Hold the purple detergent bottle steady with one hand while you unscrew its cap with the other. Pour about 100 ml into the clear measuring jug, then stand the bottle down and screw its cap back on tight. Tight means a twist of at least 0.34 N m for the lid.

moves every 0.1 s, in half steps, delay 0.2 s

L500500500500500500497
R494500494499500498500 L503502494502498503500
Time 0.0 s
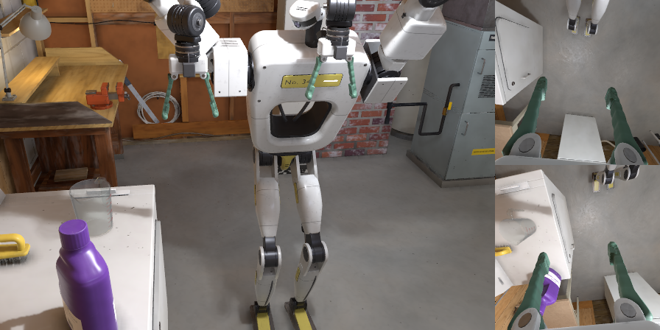C528 R463618539500600500599500516124e428535605 L565612567500600500599500516124e635533592

R484502484496498498500 L504502484503494510493e527504499
R465504467493496495500 L511504466509486520500e557520486
R445506448489494493500 L516506447516476532497e586548465
R428510430484492488500 L523512427524470542500
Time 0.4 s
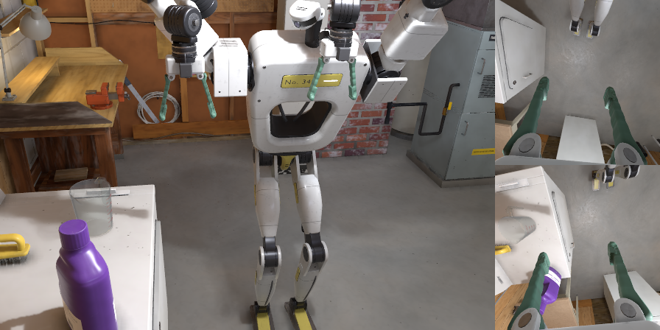C528 R460619537501600498599499517124e427536605 L566612565495600502598504519117e638534592

R418512416480490486500 L528512412529466548496
R410512411478490485500 L530512407535464549500
R407512410476490486500 L529510410539464549497
R406512411474490487500 L529508410541466548500
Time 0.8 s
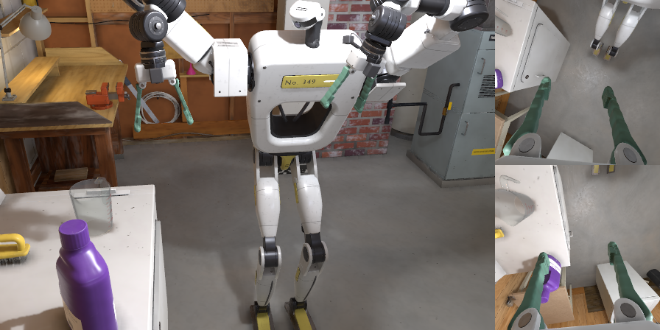C528 R444620522512598487597492524124e419543605 L571615549463592516586527544110e659548583

R406514408473490485500 L529508410546468548496
R410516406470488483500 L530508407549472546500
R411518404468488484500 L532508406551476545497
R412518403462488482500 L530508407553480544500e492584461
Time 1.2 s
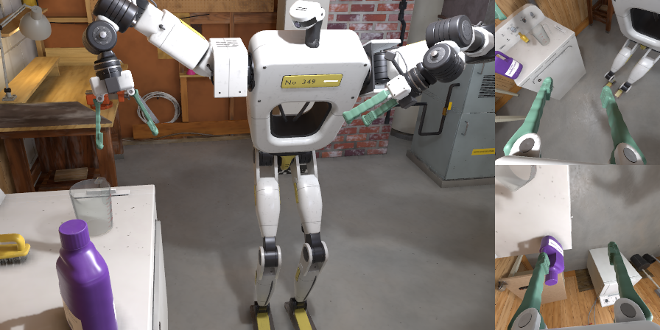C528 R425623503525592472593485534124e410553601 L577616530430565529560533573103e674572574

R415518403460488482500 L528508408554484543500e475582459
R423518410457488481500 L527506418550488539500e464582461
R436518417456490484500 L521504433541492532500
R448516428458492483500 L518502446534494527500
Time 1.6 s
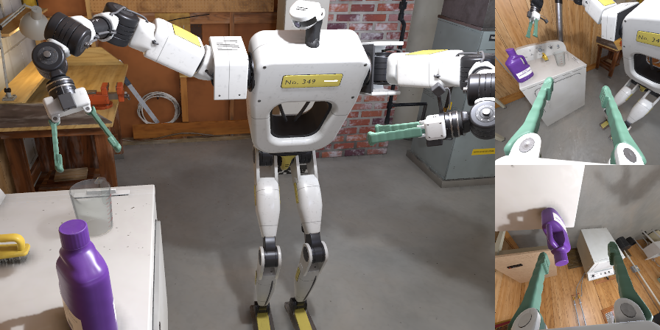C528 R407627483541578453587483547124e404567595 L584618510411527536541516590100e672590566

R465512446463494487500 L509500467522498518500
R477510460468494488500 L504500484512500509500e486530492
R486506467471496489500 L502496492508500507500e494522497
R485508469473496490500 L504500491507498505500
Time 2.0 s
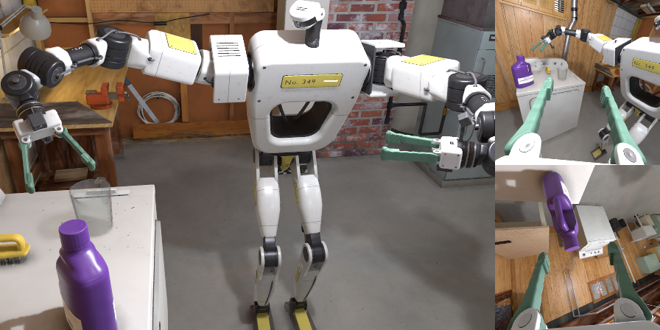C528 R397631469552558438581488557124e399583589 L588619500407505537537503593100e662603559

R490506474474496492500 L501498493505498504500
R495510480479498491500
R498508485482500492500
R497504486481498495500
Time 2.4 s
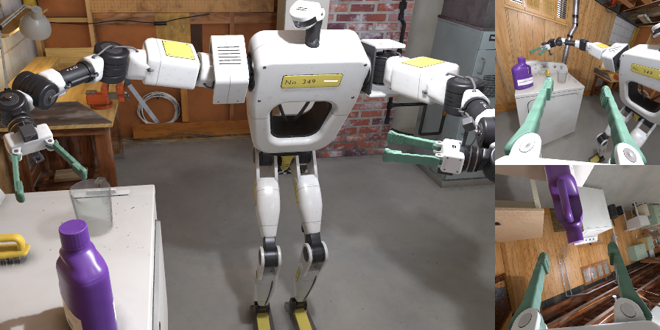C528 R395632463558543431578494562124e397594587 L589619498407500536536500593100e661606559

R498504488481498495500
R502508487484498493500
R501506490487500494500
R500504496491500496500
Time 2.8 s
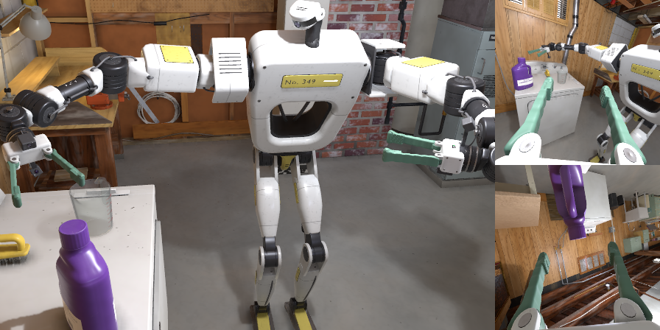C528 R394634460561531427577498563124e396602586 L589619498407500536536500593100e661606559

hold
hold
hold
hold
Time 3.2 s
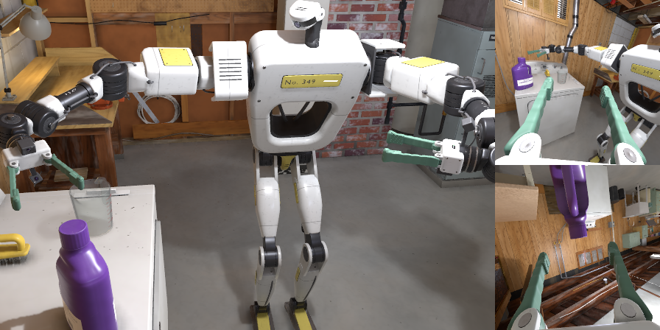C528 R394634459562526426577500564124e396606585 L588619498407500536536500593100e661606559

hold
R500506500 L500506500e505508501
R500518500e499514498 L502520499e524532505
R500534500501500502500e499528498 L501534497e536554507
R501544497e497542499 L501544497e538568506
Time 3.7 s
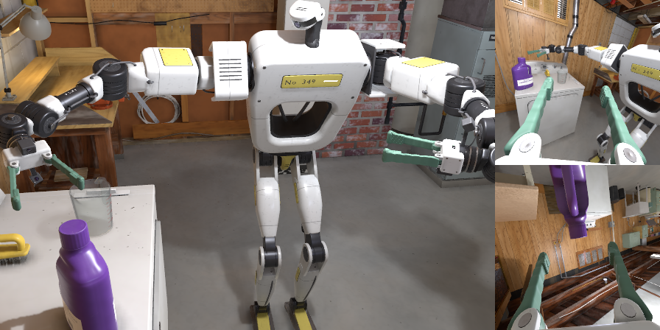C528 R395635459562526426577500564124e396607586 L588619498407500536536500593100e661607559

R501552497e497550502 L501550497501500502500e535572505
R500556500e498550501 L502552499e528568505
R498548501e498544501 L500548500e520558503
R500540500e498540501 L500542500e517550502
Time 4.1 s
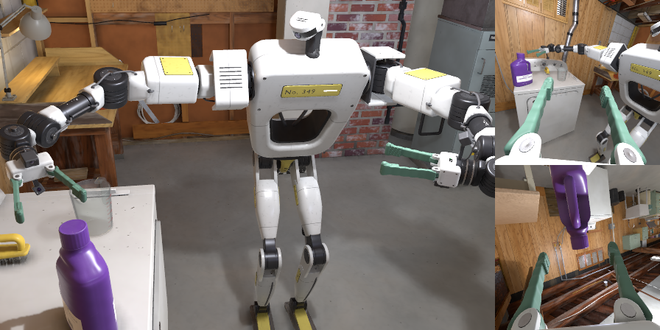C528 R395644459561527426577500564124e396615585 L589629498407500537537499593100e668620559

R500538500e498538501 L500538500e514546501
R500536500e498536501 L500536500e514542501
R500536500e498536501 L500536500e512542500
R500536500e498538501 L500536500e512542500
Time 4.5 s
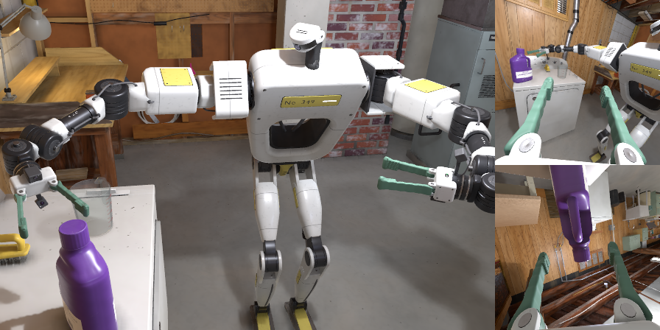C528 R394654459561527426577500564124e395624586 L589638498407500537537499593100e672631560

R500540500e498540501 L500540500e512546500
R500540500e498542501 L500540500e511548499
R500540500e498542501 L500540500500500500500e511548499
R500534500e497540502 L500534500e511544499
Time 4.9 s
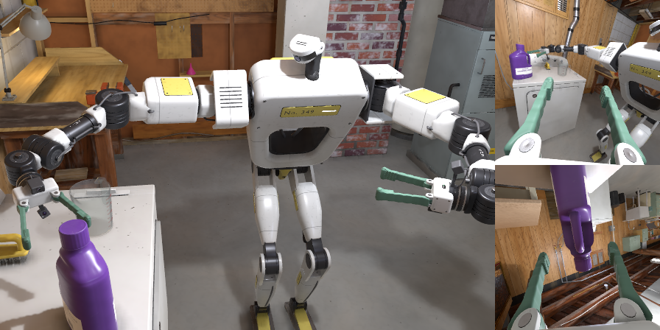C528 R395662459561527426577500564124e395632586 L589647498407499536536499593100e674640559

R500522500499500498500e498530504 L501524502e509534500
Re499514503 L501508502498500501500e504518500
R501500502 Le500504500
L500500500500500500500
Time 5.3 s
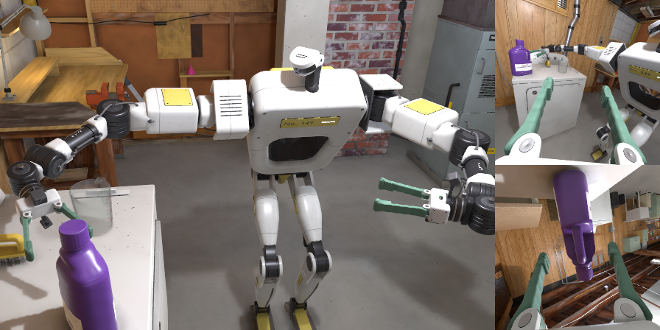C528 R394669459561526426577500564124e394640586 L589654498407500536536499593100e676649559

hold
hold
R506504494
R515506489
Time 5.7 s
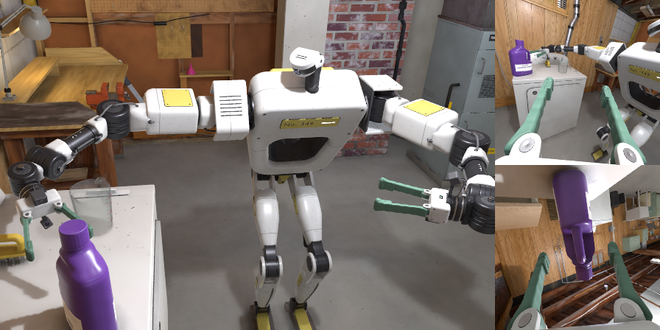C528 R395669459562526426577500564124e394640586 L589653498407500536536500593100e676649559

R525508479 L500502500
R533512470
R537516460
R540518457
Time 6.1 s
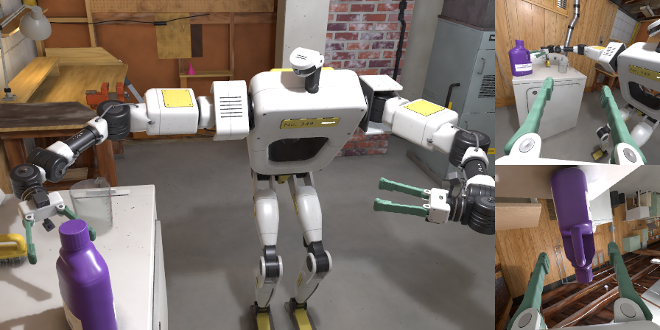C528 R397670457562526426577500564124e395640585 L589653498407500536536500593100e676650559

R540518454
R539516455
R536516454 L500500500
R537516456
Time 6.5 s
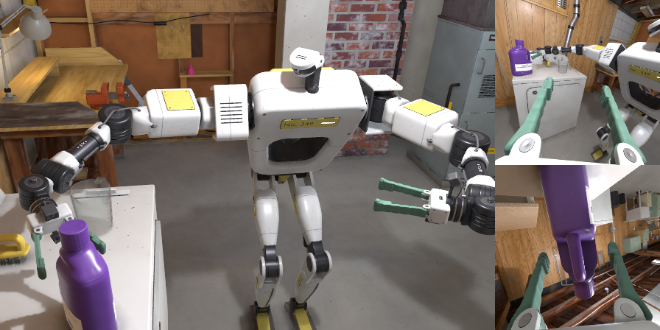C528 R406674448562526426577500564124e398641577 L589654498407500536536500593100e676650559

R535516460
R529512465
R520508475
R513504483
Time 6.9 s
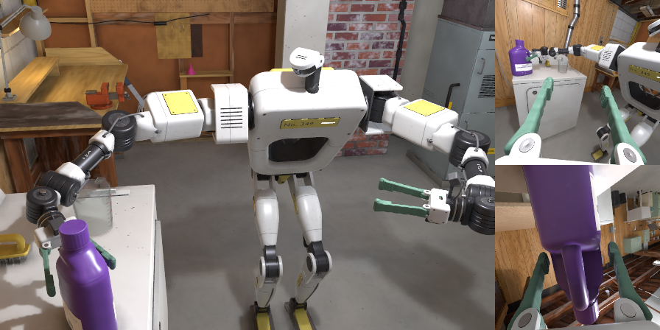C528 R414678437562526426577500564124e404644567 L589654498407500536536500593100e676650559

hold
hold
hold
R500500500500500500460
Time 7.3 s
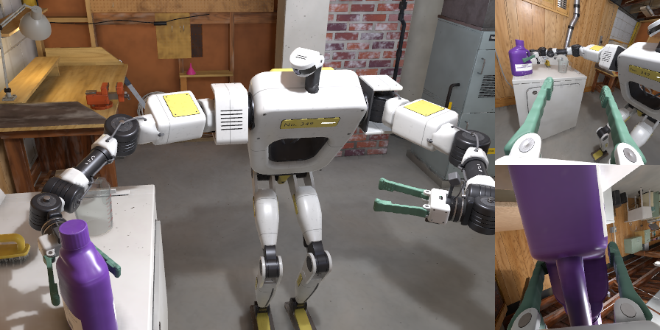C528 R417678434562526426577500564124e405645565 L589654498407500536536500593100e676650559

R500502500500500500460
R500502500500500500460
R500500500
R500500500500500500460
R500500500500500500460
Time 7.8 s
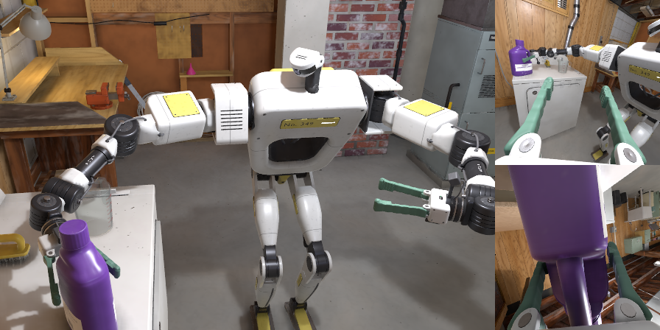C528 R417679434562526426577500564116e405645565 L589654498407500536536500593100e676650559

R503500501500500500490
R503500501499500503490
R503500501499500503490
R500496500500500500500
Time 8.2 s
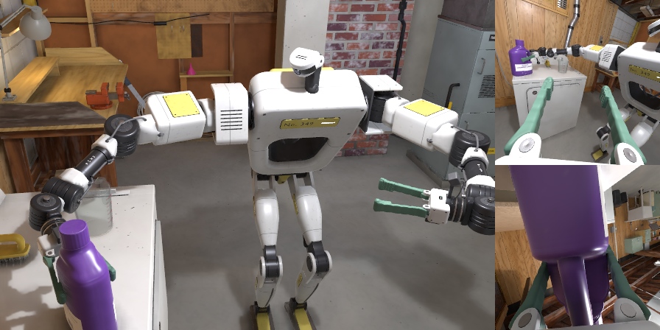C528 R416678434562526426577500564098e405644565 L589654498407500536536500593100e676650559

R502488499
R506478503
R513468506
R522460510
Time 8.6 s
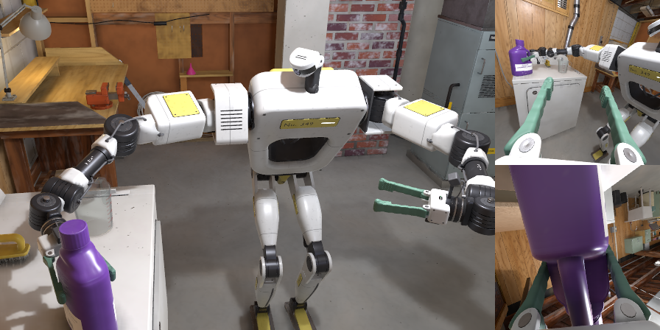C528 R416678434562526426577499564098e405644565 L588654498407500536536500593100e676650559

R528462516
R523468517
R514476513
R506484506
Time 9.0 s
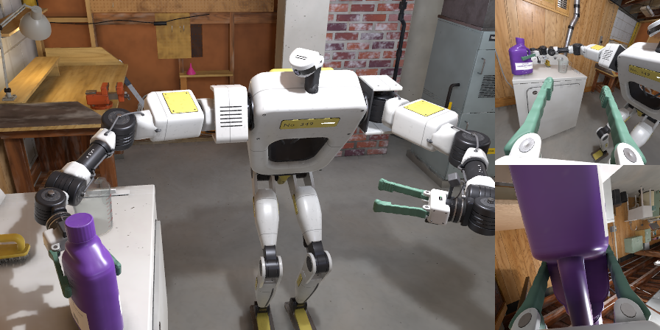C528 R420674436561526425577500563098e402640570 L588654498407500536536500593100e676650559

hold
R504490502
R502490503501500502500
hold
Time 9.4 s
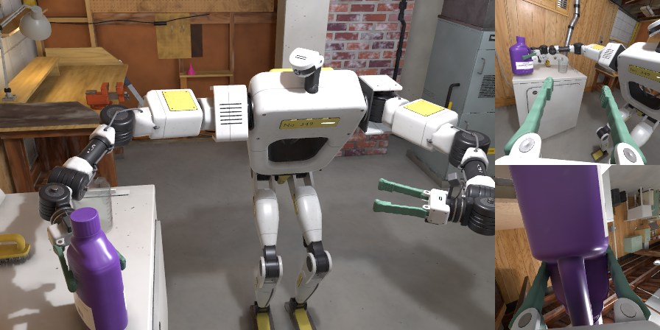C528 R422673437562526426577500564098e401639572 L588654498407500536536500593100e676650559

hold
R502482503501500502500 L502492503
R502472503e501480502 L502480503e497488502
R502458503e503468501 L503466505e494474501
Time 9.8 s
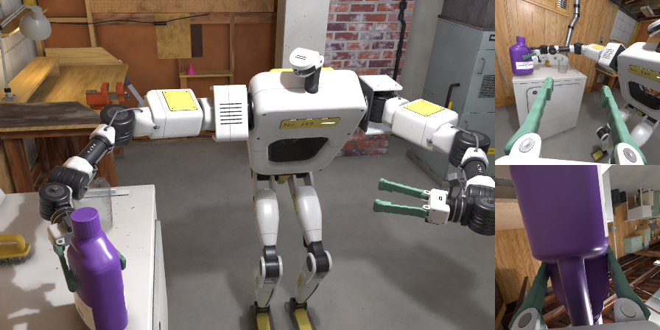C528 R422673437562526426577500564098e401639572 L588654498407500536536500593100e676650559

R502448503e504458500 L501458506e492464502
R502440503e503452501 L501452506e492462502
R500436504e503450501 L502444503e489460501
R500438504e503452501 L504446502497500499500e489458501
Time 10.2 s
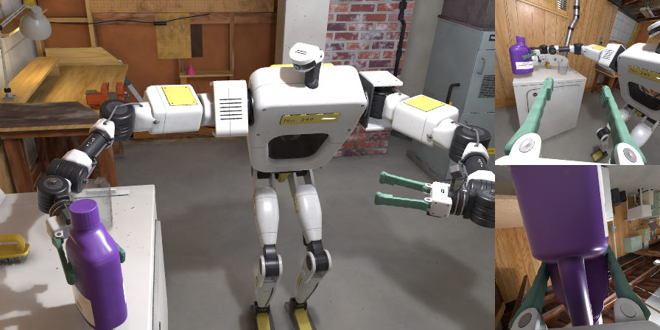C528 R422666437562526426577500564098e402633572 L588647498407500536536500593100e675645559

R500448504498500501500e503456501 L502456503e491462500
R502456503e503462501 L500462504e492468502
R501458502e502464499 L502466503e492472502
R501456502e503462498 L502466503e492470502
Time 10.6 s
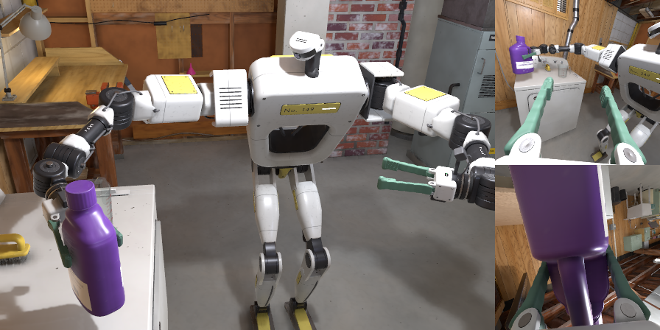C528 R422655437562526425577500564098e402624572 L588637498407501536536501593100e673636560

R502454503e503460501 L502462503e492468502
R503454505e503462501 L503462505e490470503
R501454506e503462501 L503464505e489468501
R500452504e504458500 L502460503e488464502
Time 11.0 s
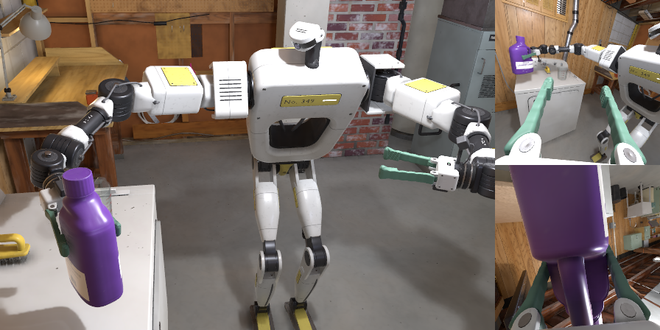C528 R422647437562525425577500564098e403617572 L588629498407501536536501593100e672629560

R502452503e506456499 L502458503e488464502
R502454503e506458499 L502462503e486466503
R500454504e504460500 L503462505e486466503
R500452504e506458499 L503458505e483464503
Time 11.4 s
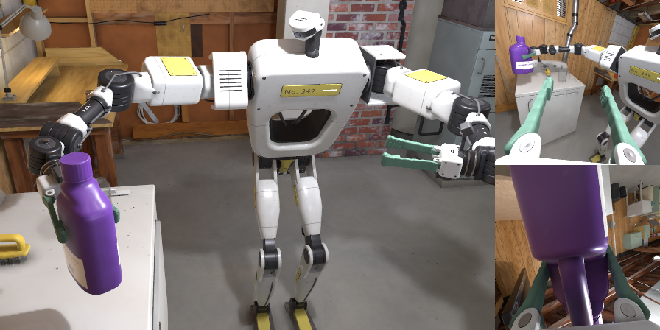C528 R422639437562525425577500564098e403609572 L588621498407501536536501593100e669622561

R502452503e508458498 L502460503e479464503
R502454503e508458498 L502462503e476464502
R502456503e508460498 L502464503e472466504
R500462504e510462497 L502468503e467468503
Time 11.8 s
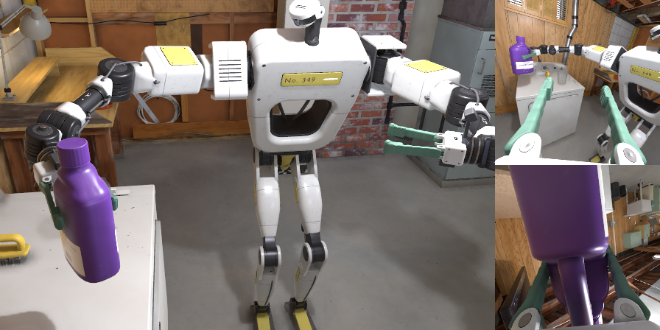C528 R422631437562525425577500564098e405601572 L588612498407501536536501593100e666614561

R502470503e513466495 L502476503e459472505
R499486503504500502500e512478493 L501492502503500501500e463484503
R501498502e508494493 L501502502e477498499
Re502500496
